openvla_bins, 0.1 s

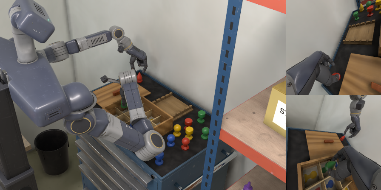R -86 27 1676, -10 79 60, 9 -59 80, 15, tips 15 26 124, 16 67 125, 6 45 64, -10 42 57, -22 41 52. L -21 -129 1883, -2 81 58, -100 -2 0, 18, tips 15 -24 125, 15 -70 125, 6 -44 74, -10 -40 66, -21 -39 60. Base. Camera 1090, 0 -81 -58

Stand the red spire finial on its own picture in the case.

128 128 128 128 128 128 0 128 128 128 128 128 128 128 128 128 128 128 128 128 128 128 128 126 138 126 127 128 47 128 128 128 128 128 128 128 128 128 128 128 128 128 128 128 128 128 128
